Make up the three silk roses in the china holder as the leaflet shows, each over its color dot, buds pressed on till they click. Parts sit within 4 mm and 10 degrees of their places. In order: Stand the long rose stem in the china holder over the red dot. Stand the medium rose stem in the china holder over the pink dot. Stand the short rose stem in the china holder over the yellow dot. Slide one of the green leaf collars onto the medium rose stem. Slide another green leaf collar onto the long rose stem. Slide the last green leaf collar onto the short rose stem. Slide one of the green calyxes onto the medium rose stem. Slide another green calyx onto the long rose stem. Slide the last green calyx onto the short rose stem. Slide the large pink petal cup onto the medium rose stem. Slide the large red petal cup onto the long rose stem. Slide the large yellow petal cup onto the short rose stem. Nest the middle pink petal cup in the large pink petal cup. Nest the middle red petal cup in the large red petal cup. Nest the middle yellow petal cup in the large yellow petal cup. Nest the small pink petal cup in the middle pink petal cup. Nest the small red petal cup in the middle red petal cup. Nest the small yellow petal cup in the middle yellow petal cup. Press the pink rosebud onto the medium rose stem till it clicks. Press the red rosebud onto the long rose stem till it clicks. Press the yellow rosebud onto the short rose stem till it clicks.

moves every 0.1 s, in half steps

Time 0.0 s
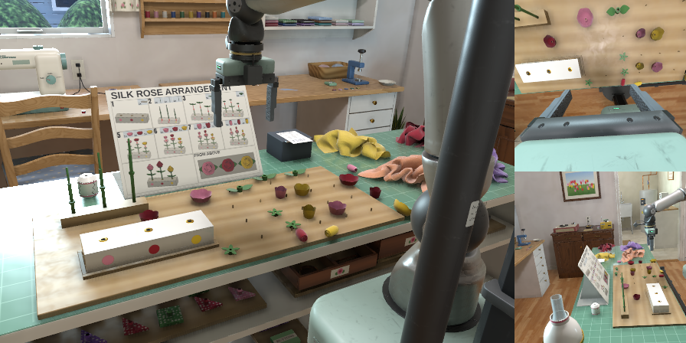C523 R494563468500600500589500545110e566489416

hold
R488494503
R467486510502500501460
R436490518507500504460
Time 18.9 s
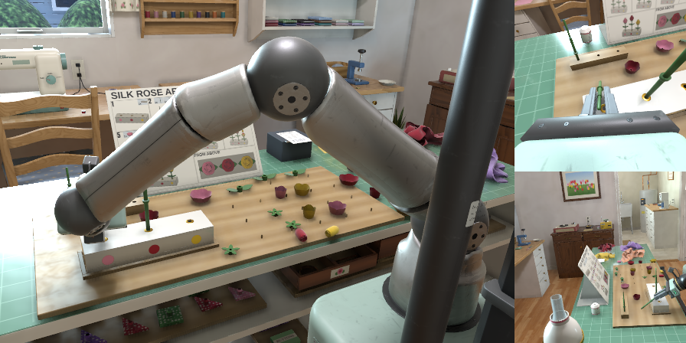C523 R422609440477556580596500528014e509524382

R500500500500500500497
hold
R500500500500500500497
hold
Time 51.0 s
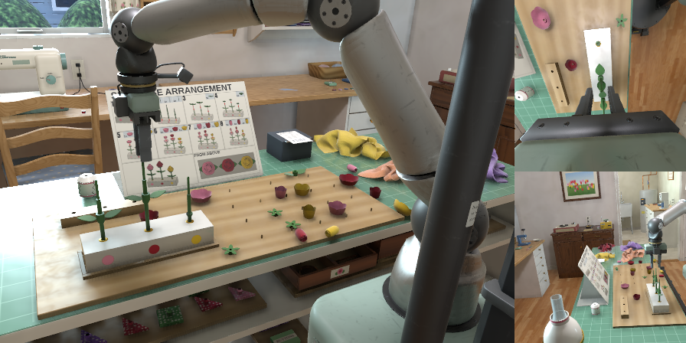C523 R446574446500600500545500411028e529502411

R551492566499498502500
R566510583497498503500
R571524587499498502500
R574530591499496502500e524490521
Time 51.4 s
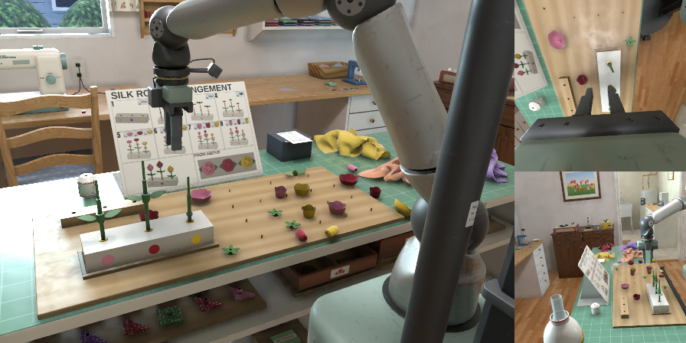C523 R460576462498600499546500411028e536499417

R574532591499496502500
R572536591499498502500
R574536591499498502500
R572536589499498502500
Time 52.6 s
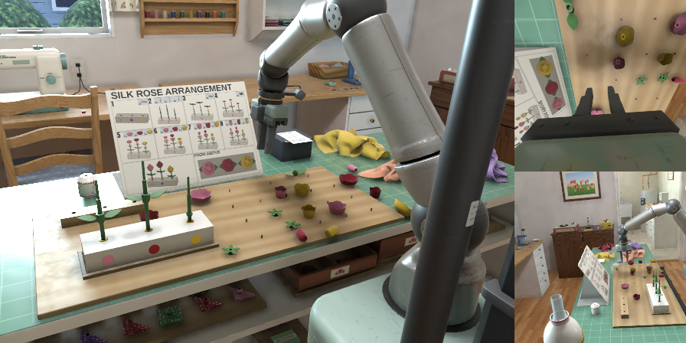C523 R508599523492599494552499415028e541506447

R571536585499498504500
R565538581
R562538575500498502500
R557542570500498502500
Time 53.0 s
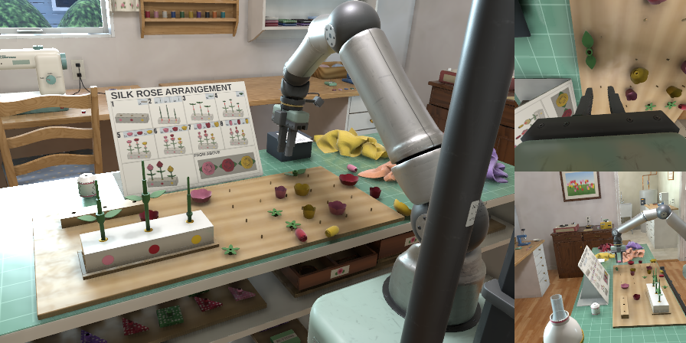C523 R523607541490599493554500416028e544515462

R550544562499498502500
R535544543
R521540526
R507524513
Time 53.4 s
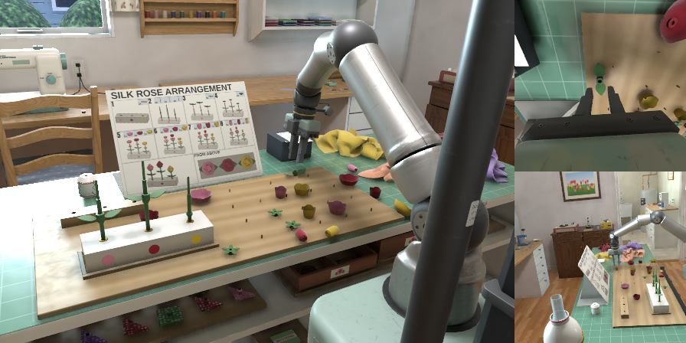C523 R531617551489599492554499416028e547524473

R503508503
hold
hold
R498522499
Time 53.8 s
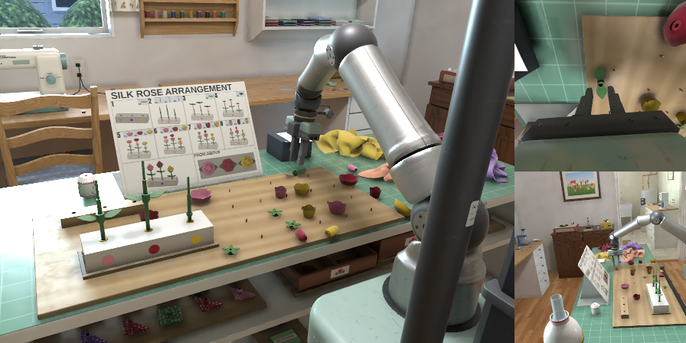C523 R531618551489599492554500416028e547524473

R497544495
R497546495
R500532498500500500497
R500516500
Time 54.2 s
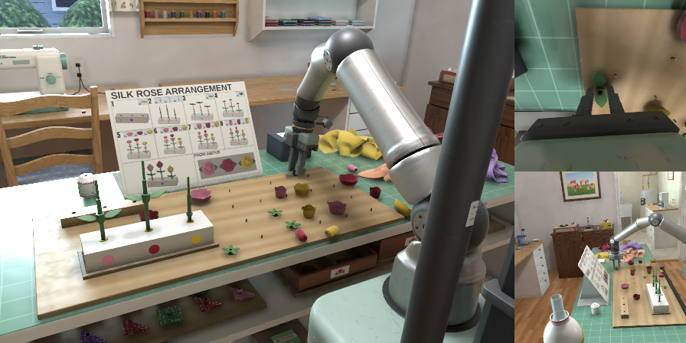C523 R531626551489599492554500416025e546527475

R500504500500500500497
hold
R500500500500500500497
hold
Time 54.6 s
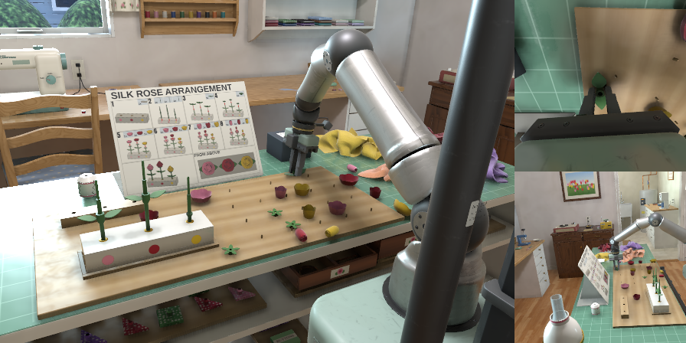C523 R531627551489599492554500416019e546527475

R500500500500500500497
hold
R500500500500500500497
hold
R500496500
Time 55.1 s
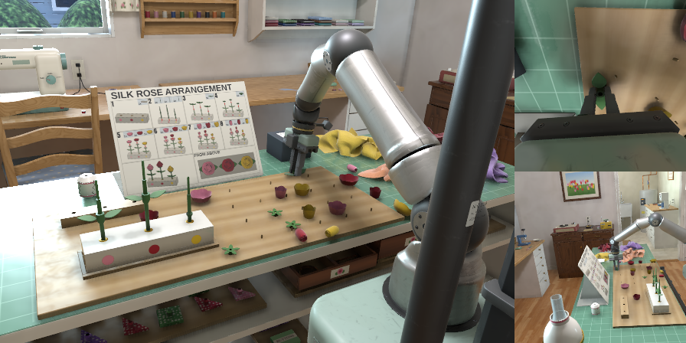C523 R531627551489599492554500416016e546528475

R500476498
R494452493
R478440468500502500500
R458440440
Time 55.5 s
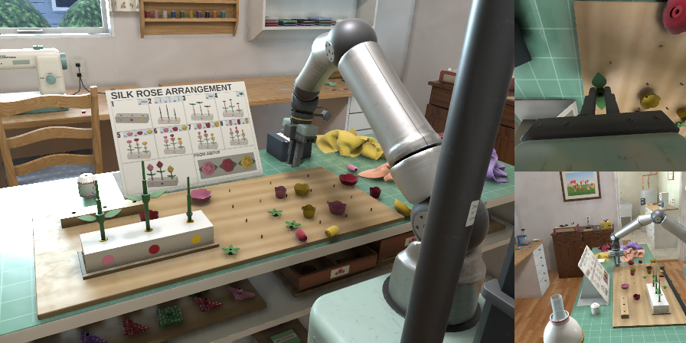C523 R527617546488599492554500416016e546522470

R445446419500502500500
R438454408500504500500
R435460403
R433462403500502500500e487456421
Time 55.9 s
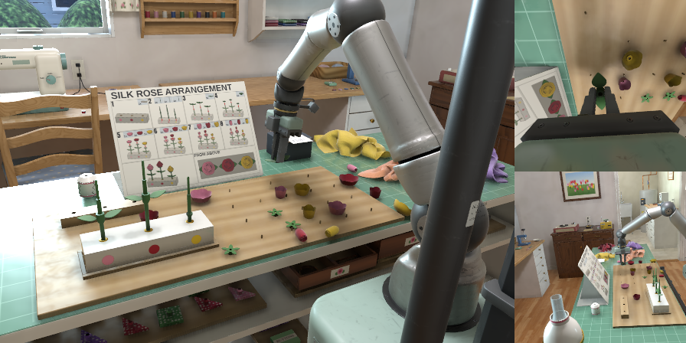C523 R514606525488599493552500415016e543509454

R433464403
R433464403498504500500
R433466403
R432466401500502500500
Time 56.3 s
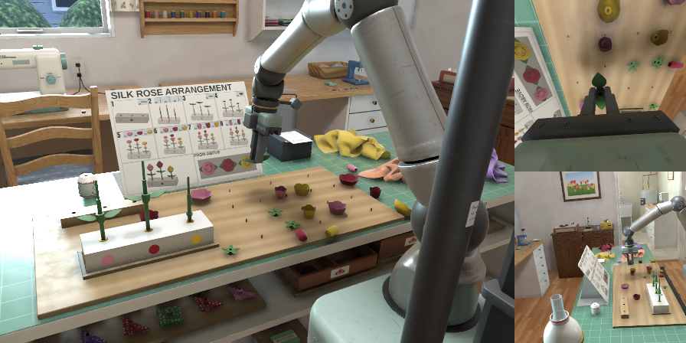C523 R499599504488599493550500413016e543501438

R432466401500502500500
R433466403
R431466404498502499500
R433464403500504498500
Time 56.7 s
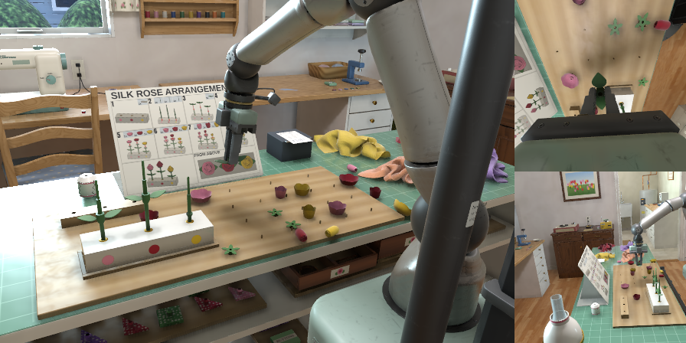C523 R484591482488599493548500412016e545496425

R435466405500504500500
R438470406
R439476414498502500500
R445482421
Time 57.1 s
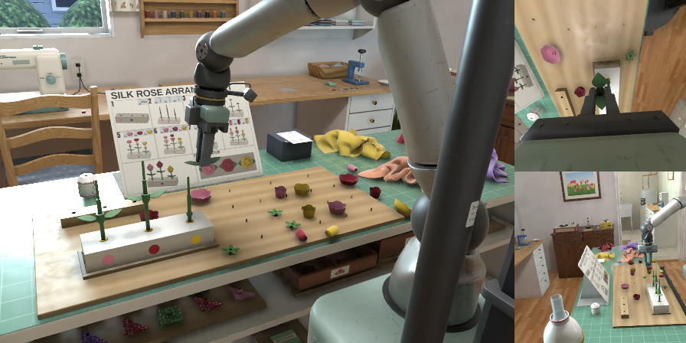C523 R470585462488599494546500411016e546495417

R456492439
R471504460500502500500
R487506481
R496502493
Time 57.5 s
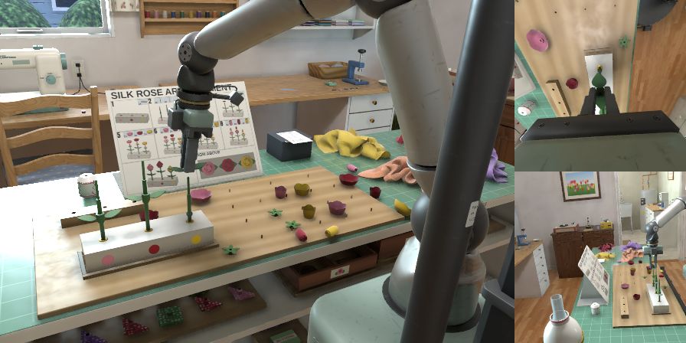C523 R465585454488599494546500411016e545495415

hold
hold
R500512502
R500522502
R500524500
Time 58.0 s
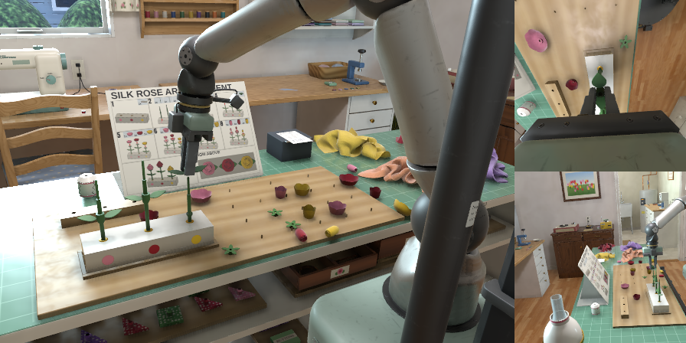C523 R465587455488599494546500411016e544495415

R500520500
R500524500
R500530500
R500534500
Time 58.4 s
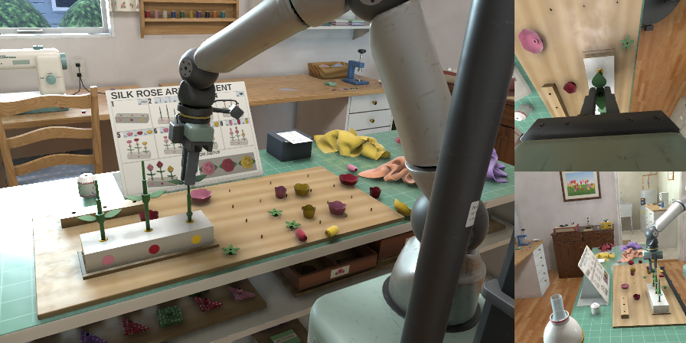C523 R465593455488599494546500411016e542496416

R500536500
R500530500
R502522500
R502512500
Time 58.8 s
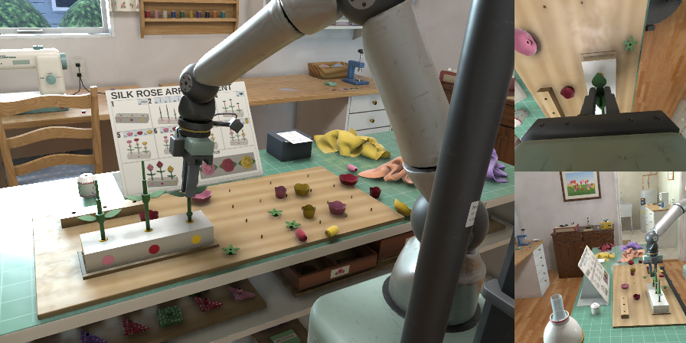C523 R465599455488599494546500411016e539497416

hold
hold
R498516500
R498534500
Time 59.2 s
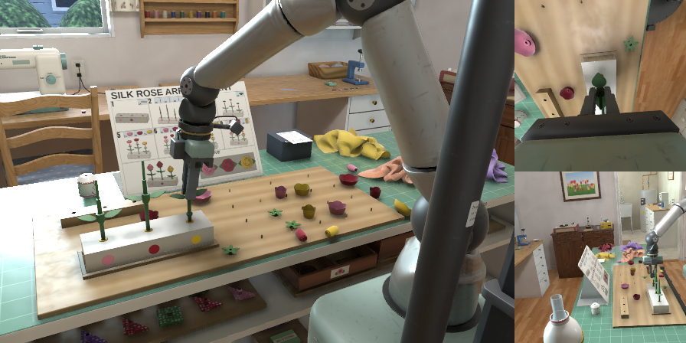C523 R465601455488599494546500411016e538498417

R500540500
R500534500
R500524500
R500514500500500502500
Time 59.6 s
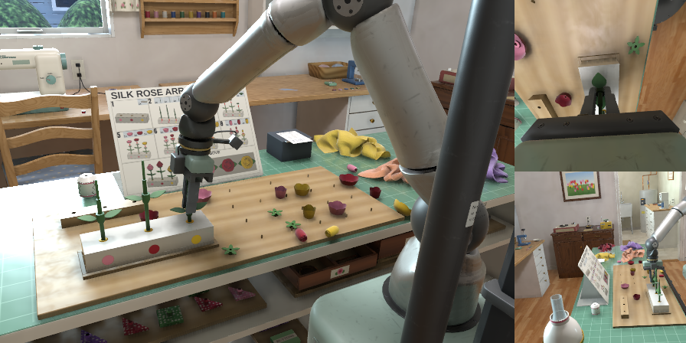C523 R465608455488599494546500411016e535500418

hold
R500500500500500500512
hold
hold
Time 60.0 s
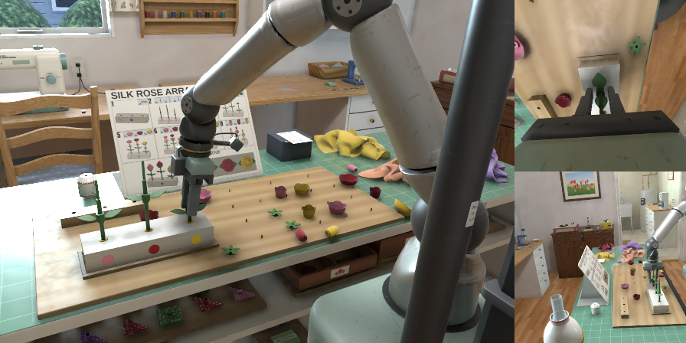C523 R465609455488599494546500411028e535500418

hold
R500496500
R500470500
R500440500
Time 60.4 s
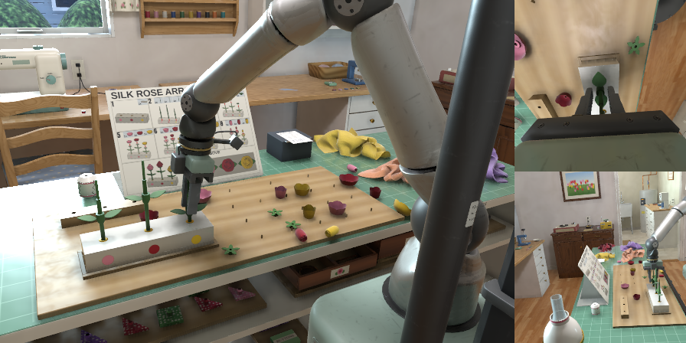C523 R465607455488599494546500411028e536499418

R500420500
R500414502
R503428503500498500500
R512452507500496498500
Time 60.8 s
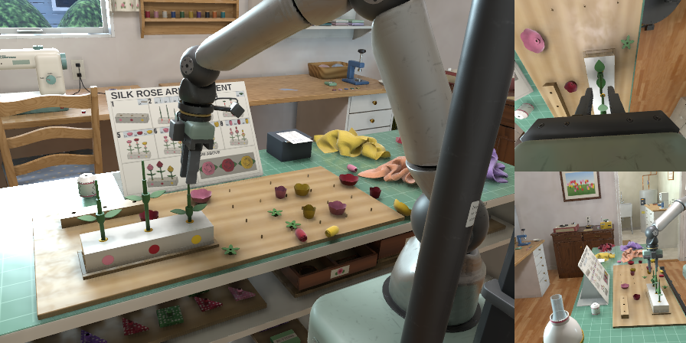C523 R465589455487599494546500411028e543495415

R534484522501494496500
R559512537503490495521
R579536551503486495500
R590548556503484495500
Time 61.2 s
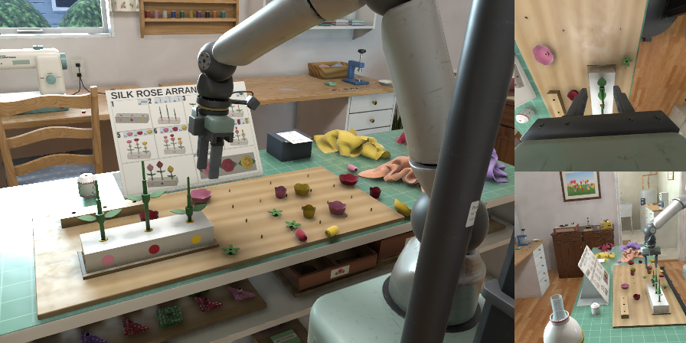C523 R477591463491599495553500415049e548494417

R595554559504484493500
R595554561504486493500
R594552561505484495500
R591554558505484495500
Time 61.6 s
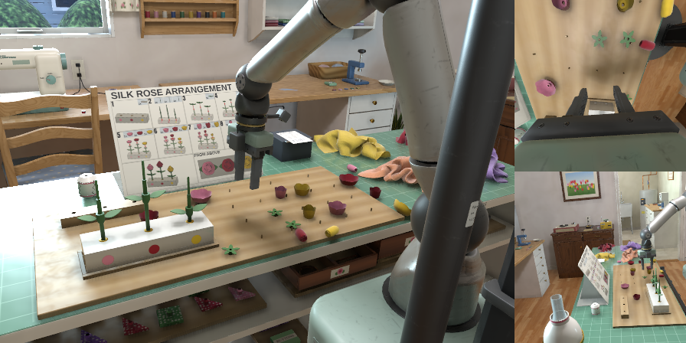C523 R498603476496600497563500422049e551494422

R581558552505486495500e487508524
R569560545505488495500
R546556528503490495500
R524548515501494498500
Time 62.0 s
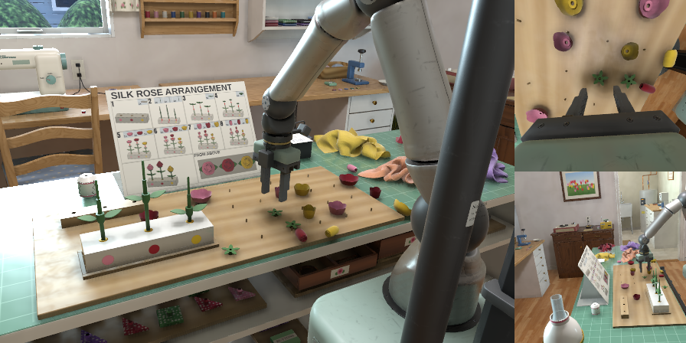C523 R513615485499600499570500428049e547496428

R507528504
R502508501
hold
hold
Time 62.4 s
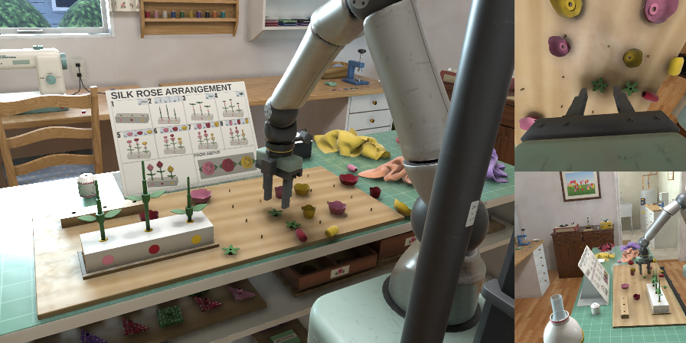C523 R514619486500600500570500429049e546497430

R500520500
R500540502502498500500
R499540502
R500528500500500500497
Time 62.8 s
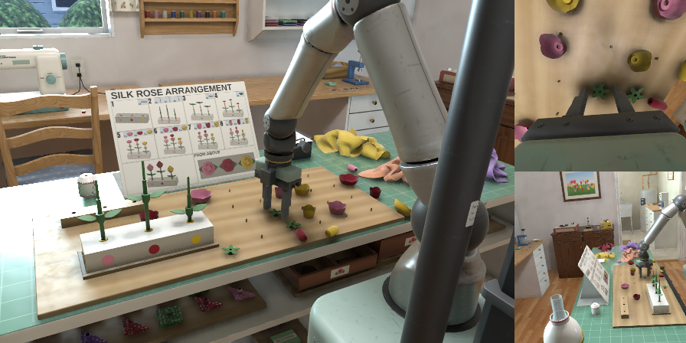C523 R514626486500600500571500430049e542500432

R500514500
R502504500500500500497
hold
R500500500500500500497
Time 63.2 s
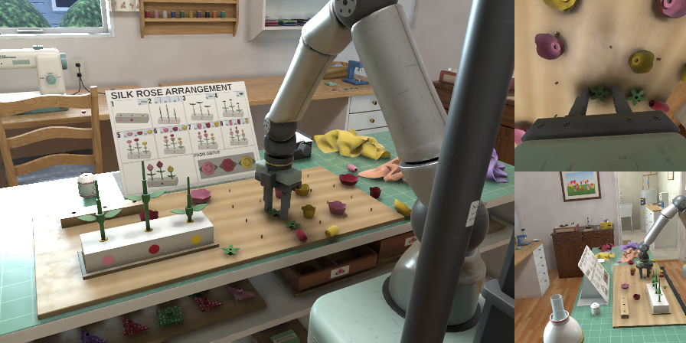C523 R514627486500600500571500430040e541500433

hold
R500500500500500500497
hold
R500500500500500500497
hold
R500496500
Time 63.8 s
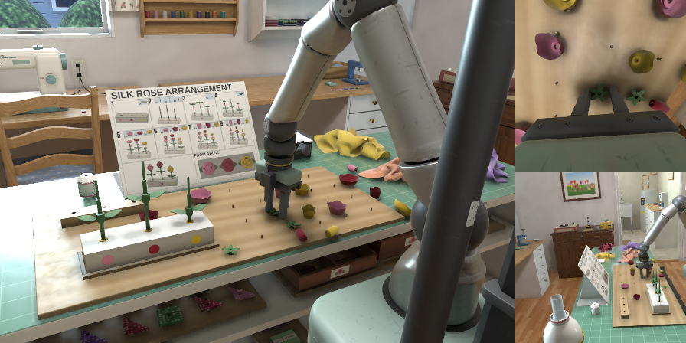C523 R514627486500600500571500430036e541500433

R500474500
R498446500
R496414499
R490394494
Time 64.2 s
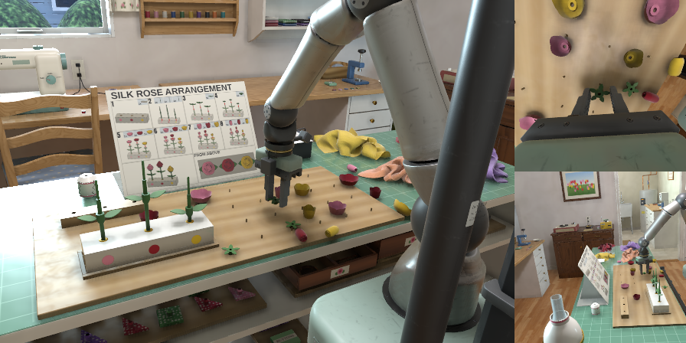C523 R513616486500600500571500430036e547496428

R481386488
R467388482
R450396471
R435408461
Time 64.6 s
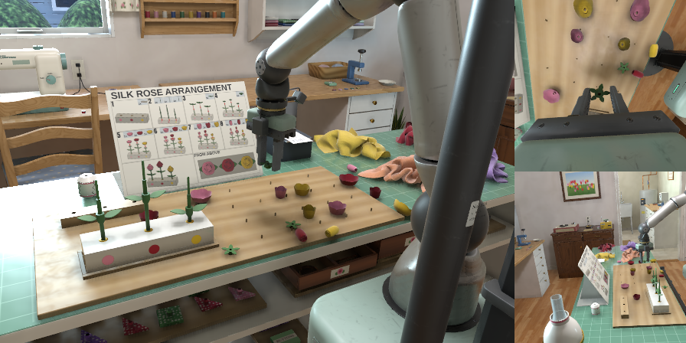C523 R506591482500600501571501430036e557491419

R416430451
R404450444
R396466439
R396474437
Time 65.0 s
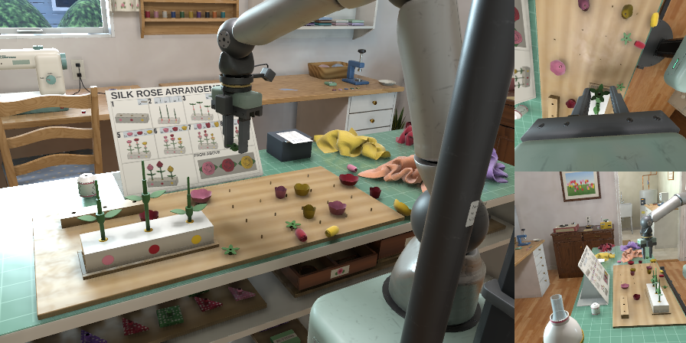C523 R489580472500600501571500430036e554492416

R396476437
R396474439
R396474439
R394476438
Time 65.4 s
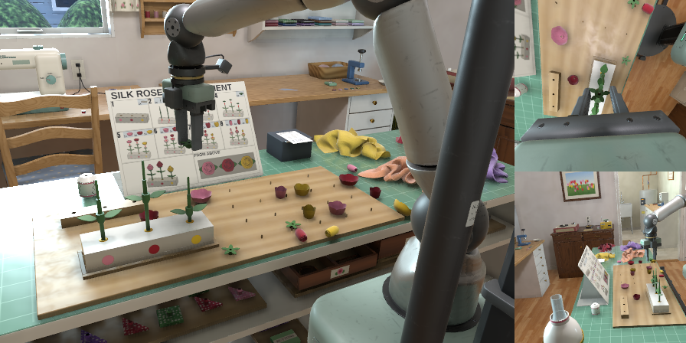C523 R463573456500600500571500430036e542496415

R396478439
R396478439
R399484441
R405496443
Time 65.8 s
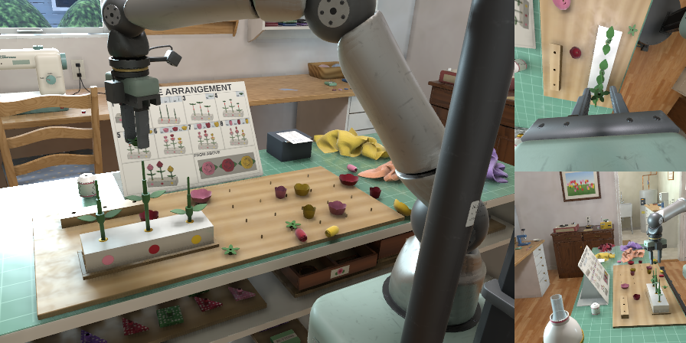C523 R440568443500600500571500430036e526505414

R418518452
R433538461
R459550477
R483548490e483514490
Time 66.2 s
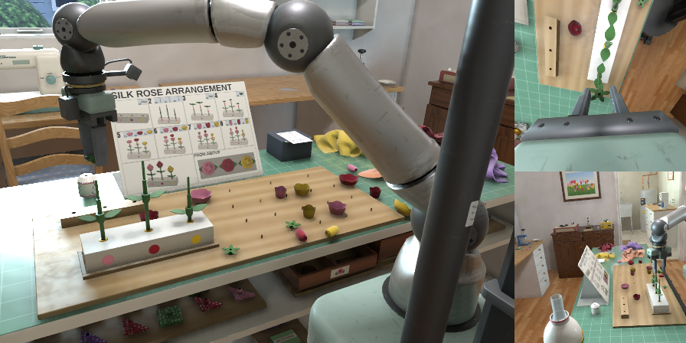C523 R426575434501600500571500430036e514514412

R495528497
hold
R500500502
hold
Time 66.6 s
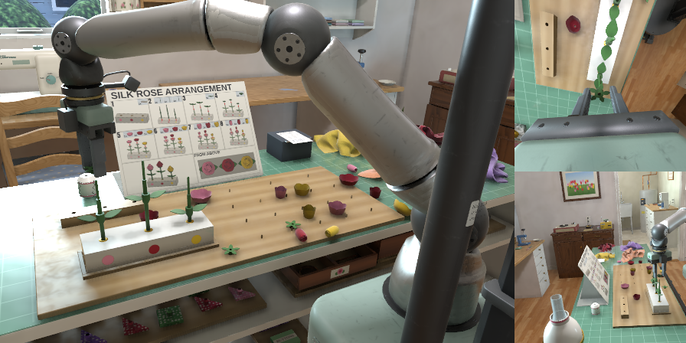C523 R425579434500600500571500430036e513515411

R500502500
R502510500500498500500
R502520500500496500500
R502522500
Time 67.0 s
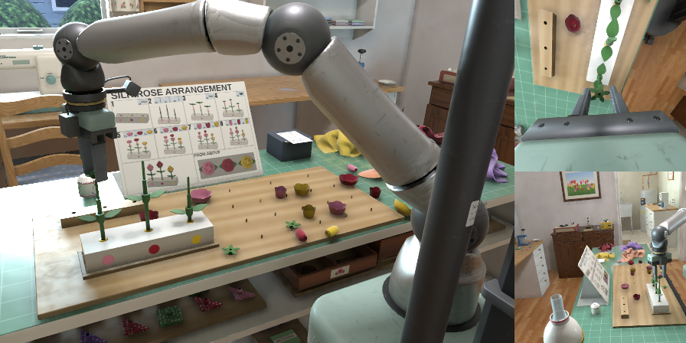C523 R426582434500600500572500431036e513515411

R500520500
hold
hold
hold
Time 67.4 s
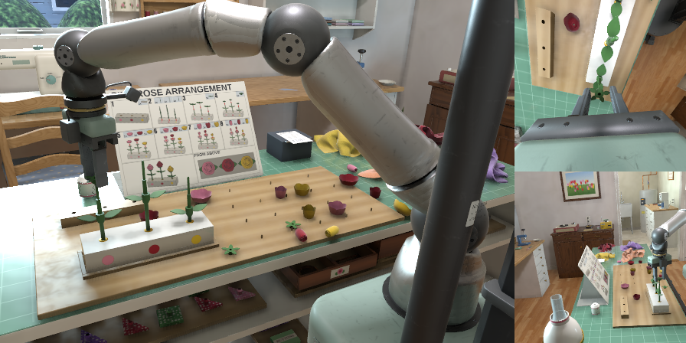C523 R426584434500600500572500431036e513515411

R500524500
R500546500
R500542500
R500524500
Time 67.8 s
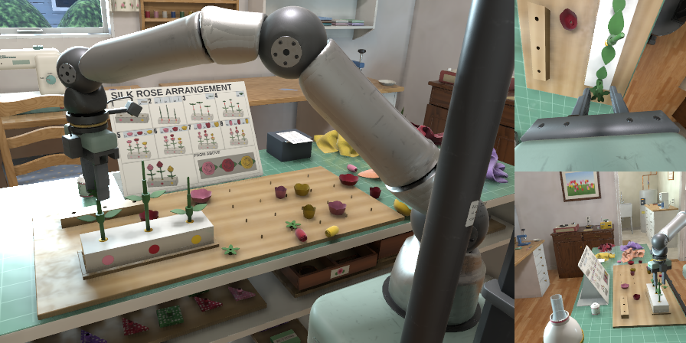C523 R426591434500600500572500431036e512516411

R500512500
R500504500500500500510
hold
hold
hold
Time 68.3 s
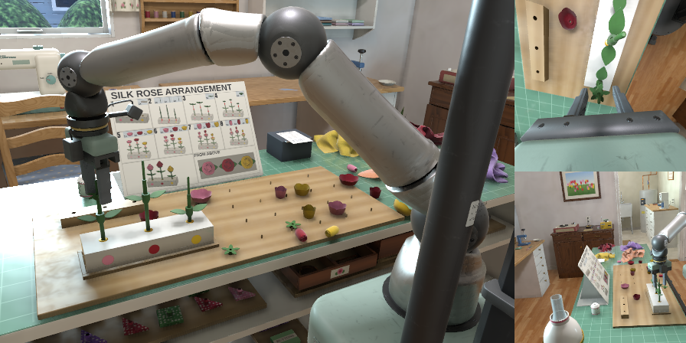C523 R426592434500600500572500431046e512516411

R500496500
R500470500
R500444500500498500500
R506438500500494500500
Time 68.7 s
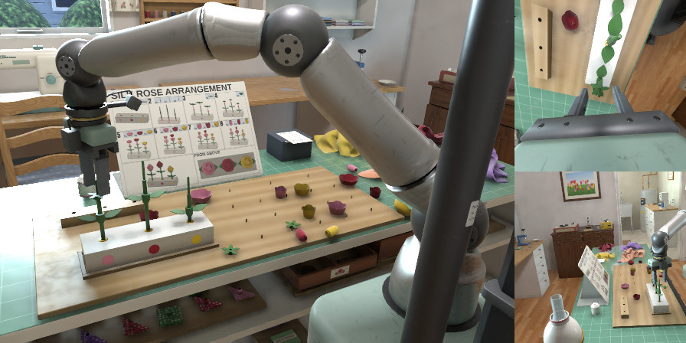C523 R426586434500600500573500431046e513515411

R518448498500488500500
R547476488500476500500
R574508482500464500503
R592534479500456500500
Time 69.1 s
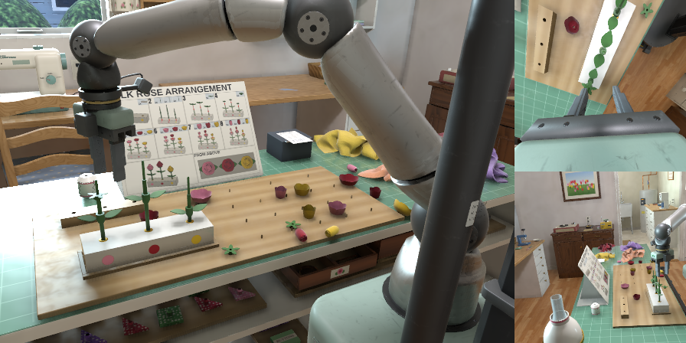C523 R435581432499600500584501445046e522507410

R601550483500454498500
R605556490500454498500
R603558501500452500500
R601560516500452500500
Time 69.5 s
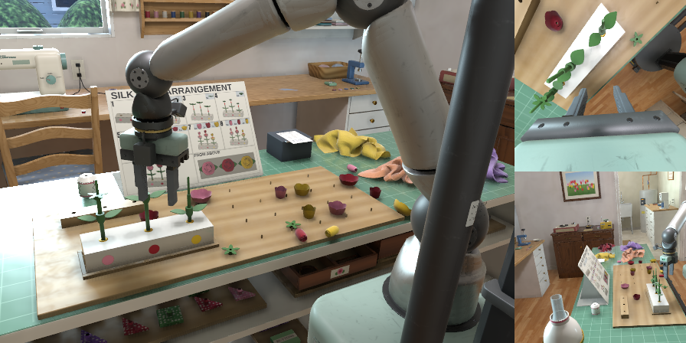C523 R458593430499600500598501479049e539497410

R598560529500454498500
R594558538500456498500
R587558544500456498500
R577560543500460500500
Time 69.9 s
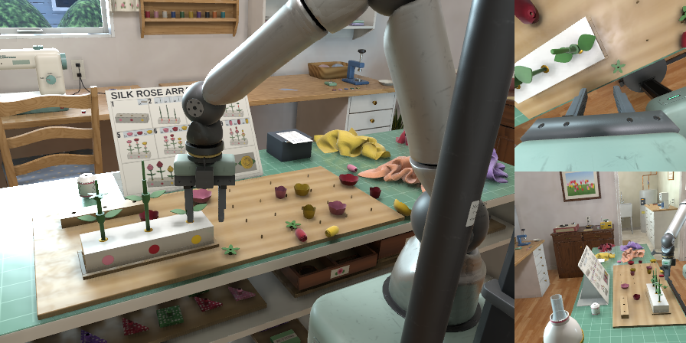C523 R479606438500600500599500513049e547493413

R563562536500466500500
R541554525500476500500
R522546513500484498500
R509528504
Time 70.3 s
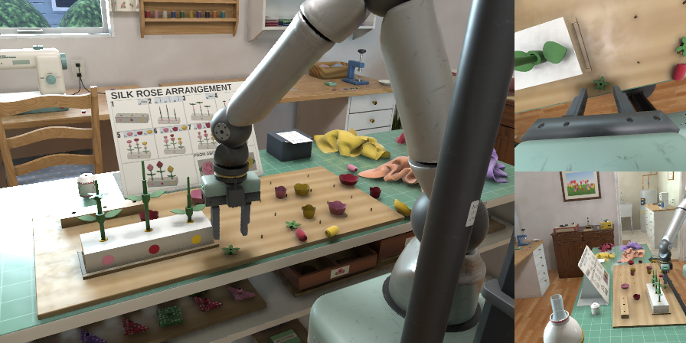C523 R488618443500600499595500533049e546494417

R502508501502498500500
R500500500
hold
R500502500
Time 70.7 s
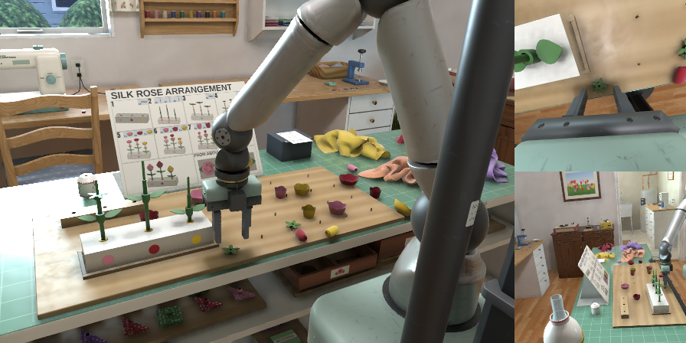C523 R489619444500600500594500534049e545495417

R500520500
R498538500
R498540500
R500528500500500500497
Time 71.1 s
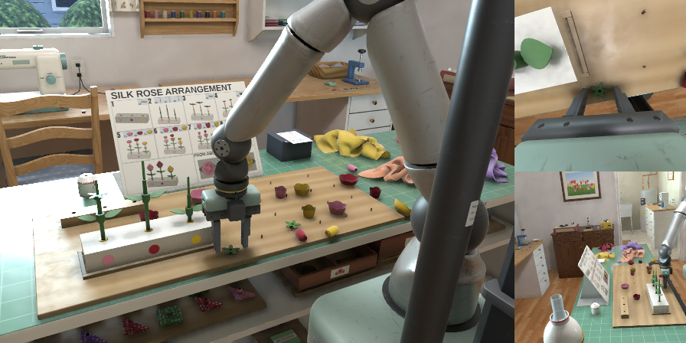C523 R488625444500600500594500534049e541497419

R500514500
R500504500500500500497
hold
R500500500500500500497
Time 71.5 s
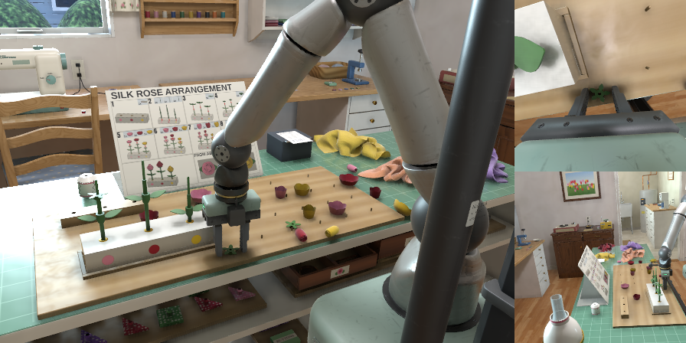C523 R489627444500600500594500534043e539498420

hold
R500500500500500500497
hold
R500500500500500500497
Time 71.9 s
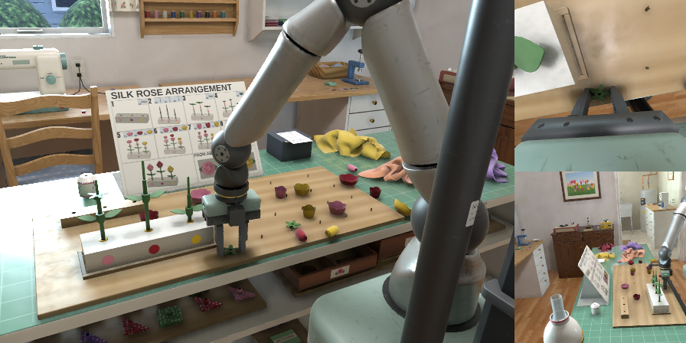C523 R489627444500600500594500534037e539498420

hold
R500496500
R500476500
R500450500
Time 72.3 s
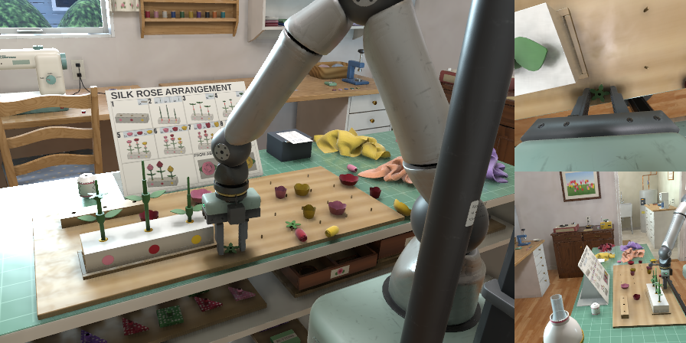C523 R488625444500600500594500533037e541497419

R498424500500498500500
R492404500
R480394501500496500500
R466394502500494500500
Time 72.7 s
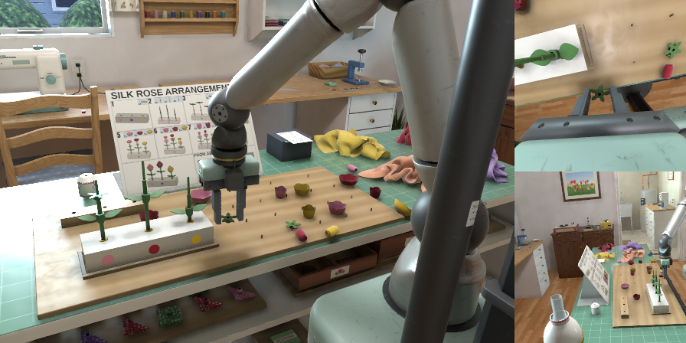C523 R486605444500600500594500535037e553492415

R447402501500494500500
R428412501500494500500
R414422503500494498500
R408430504500494498500
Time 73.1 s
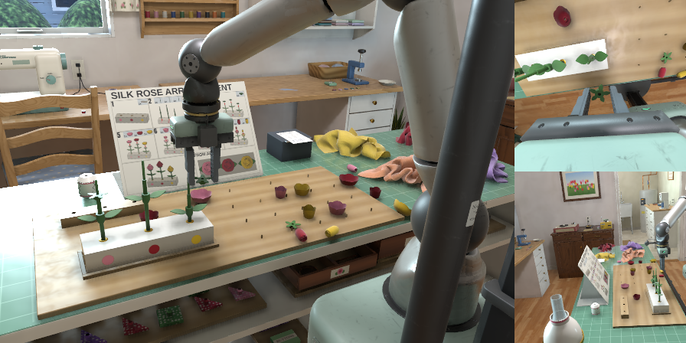C523 R472585444500600500592500540037e550493415

R406432503500494500500
R408434502500492500500
R416450500500494500500e435530506
R428472501498496500500
